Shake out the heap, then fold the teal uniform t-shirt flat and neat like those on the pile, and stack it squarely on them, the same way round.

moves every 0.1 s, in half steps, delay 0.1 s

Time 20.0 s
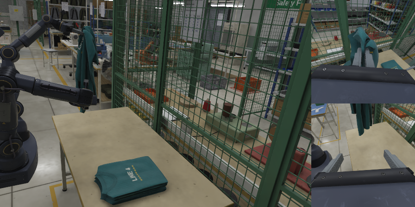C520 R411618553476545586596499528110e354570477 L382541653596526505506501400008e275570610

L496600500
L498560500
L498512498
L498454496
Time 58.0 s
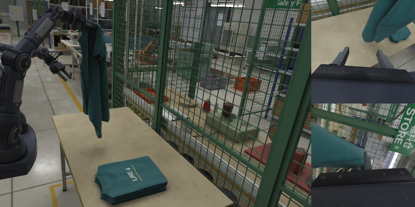C520 R415518601571522567494408537003e349555507 L360612634573568491492495400074e252562597

R498496496500500498500 L503512472509522495500e498502502
L502510478506514495500e496502502
L500504486504508498500
hold
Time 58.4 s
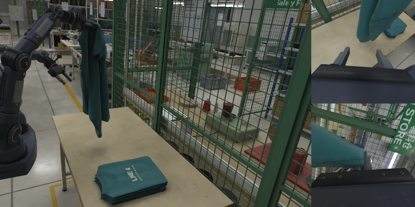C520 R415517601571522567493408538003e349555508 L361614629574566485481500402071e252563598

hold
hold
hold
hold
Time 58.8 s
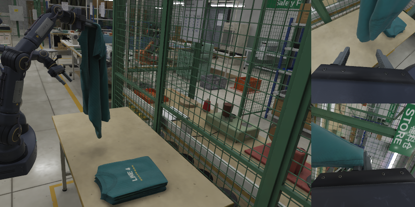C520 R415517601571522567493408538003e349555508 L361614629573566485480500402071e252563598

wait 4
R505500493500504498500 L506500483500494498500
R513502489500508498500 L516500466500488498500
R520504484500512498500 L527500449500480498500
R526506479502516498500 L535502436500474498500
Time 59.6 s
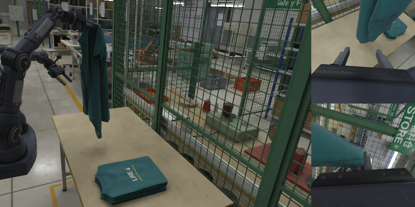C520 R417518600574522564494408538003e349555508 L364614625575566490487500401071e250563596

R528508479502518498500 L537504432500474498500
R528506481502520498500 L535502432500474498497
R526508483500520500500 L535502432500472498500
R528508481500518500500 L537502432500472498500e531482454
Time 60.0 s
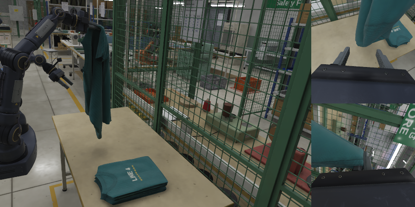C520 R424520596582521553499408538003e348556510 L372615610576565506508500400071e253561588

R528506479502518498500 L537502432500474498500e537484456
R526506479502518498500 L534502430500476498500e540486447
R526508481500518498500 L534500430500476496500e544492423
R526508481500518498500 L534500430500474496500e547500400
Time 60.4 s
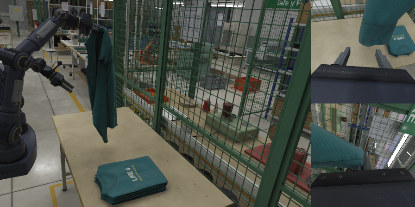C520 R430522592589520542503407537003e348556512 L379616596574564522528501404068e262558574

R526508481502518498500 L533502434500476498500e547510394
R522504481502516498500 L529502438498478498500e542518405
R515504488500512498500 L521502453498484498500
R509502493500508500500 L515502468500490498500
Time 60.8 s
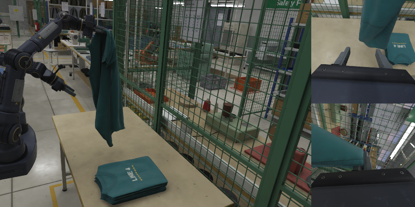C520 R436524588593519530507407536003e348557515 L387617583570563535545500411068e271561553

R504500496500506500500 L506500481500494498500
hold
hold
hold
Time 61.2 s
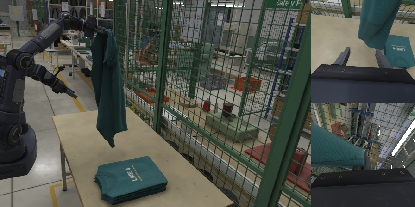C520 R437524588594519527508407536003e348557517 L388617580569562538549500413068e272562549

hold
hold
hold
R496498500 L498498500
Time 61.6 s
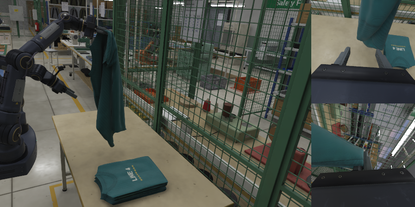C520 R437524588594519527508407536003e348557517 L388617580569562538548499413068e272562549

hold
hold
hold
hold
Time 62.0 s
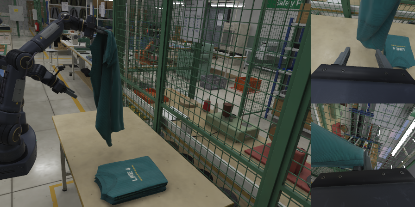C520 R437524588594519527508407536003e348557517 L388617580569562538548499413068e272562550

hold
hold
hold
hold
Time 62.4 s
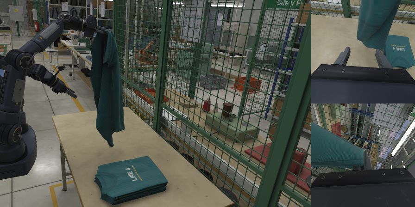C520 R437524588594519527508407536003e348557517 L388617580569562538548499412068e272562550

hold
hold
hold
hold
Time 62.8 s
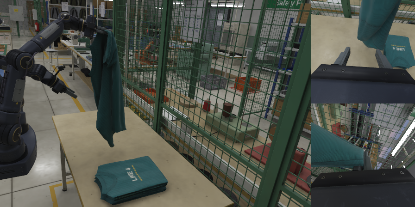C520 R437524588594519527508407536003e348557517 L388617580569562538548499412068e272562550

hold
hold
hold
hold
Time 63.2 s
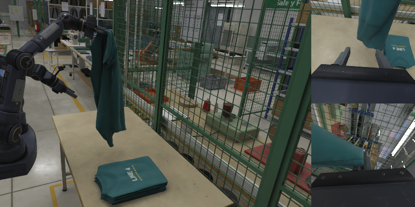C520 R437524588594519527508407536003e348557517 L388617580569562538548499412068e272562550

hold
hold
hold
hold
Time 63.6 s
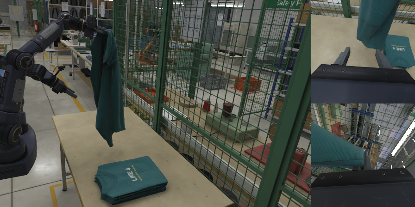C520 R437524588594519527508407536003e348557517 L388617580569562538548499412068e272562550

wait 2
Le501494512
Le500490522
Le503490524
L504498498500496500500
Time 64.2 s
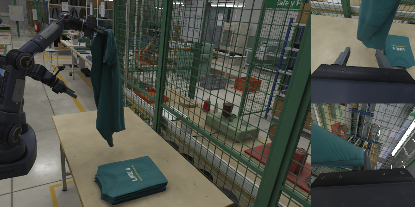C520 R437524588594519527508407536003e348557517 L388617580569562538548500412068e272561553

L511496495502490500500
L509498493
Le508494513
Le502482540
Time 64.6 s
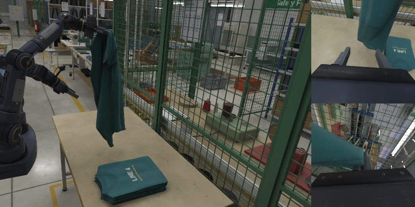C520 R437524588594519527508407536003e348557517 L390617579567562541552500415068e275561551

Le505482542
L508496497502492498500e518492514
L523494489502482496500e538504478
L525496485502484498500e538504482
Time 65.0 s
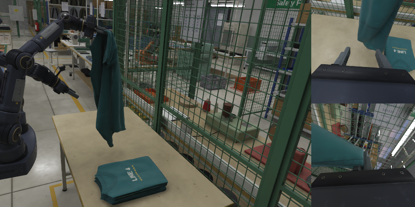C520 R437524588594519527508407536003e348557517 L392617579566561544556500417068e279559554

Le524492513
L500498500e510484539
Le511484545
L506496495502494498500e520494518
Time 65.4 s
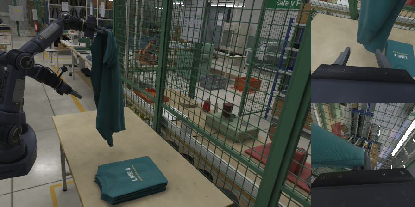C520 R437524588594519527508407536003e348557517 L394617577564560548560500420068e283557560

L521494488504484496500e535508472
L525496487504482498500e538512462
L511498491e523502493
Le510492521
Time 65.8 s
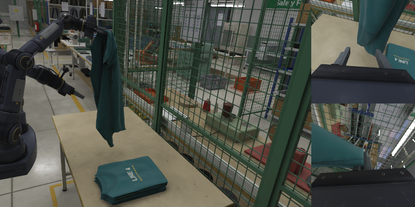C520 R437524588594519527508407536003e348557517 L399616575559558556568501427068e290558556

L502496500500496498500e514496515
L517494492502486498500e532510478
L530494485504480498503e545520455
L532496482504478496500e552520462
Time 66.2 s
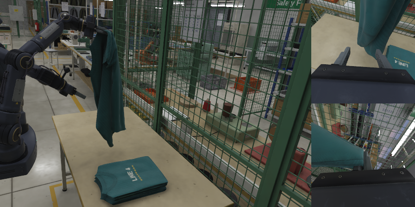C520 R437524588594519527508407536003e348557517 L401615574556557560573501431068e297559553

L525496485504482496500e548516477
L517496490504486498500e537512488
L511496493502490498500e527510493
hold
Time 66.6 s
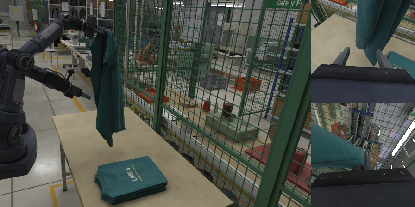C520 R437524588594519527508407536003e348557517 L407615571549554568581501442071e305562549

hold
hold
hold
hold
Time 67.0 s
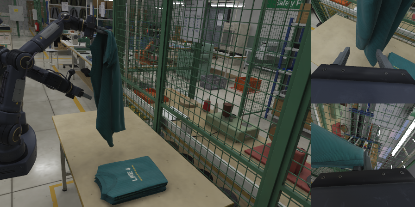C520 R437524588594519527508407536003e348557517 L407615571548554569582500442071e305562549

hold
hold
hold
hold
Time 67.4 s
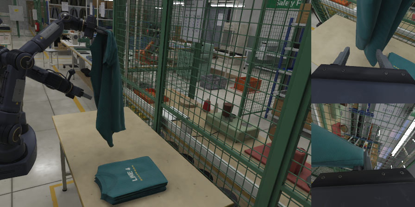C520 R437524588594519527508407536003e348557517 L407615571548554569582500442071e305562549

hold
hold
hold
hold
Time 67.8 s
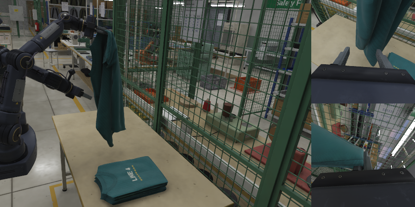C520 R437524588594519527508407536003e348557517 L407615571548554569582500442071e305562549

hold
hold
hold
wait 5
L507502511502500500500e505506489
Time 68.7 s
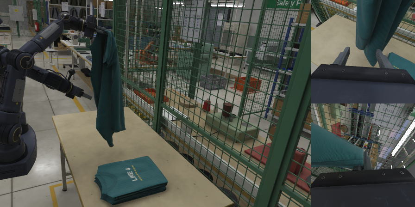C520 R437524588594519527508407536003e348557517 L407615571548554569582500442071e305562549

L519506524504500498500
L530510537506500495500
L538512548508500495497e528520477
L536510548508502495500
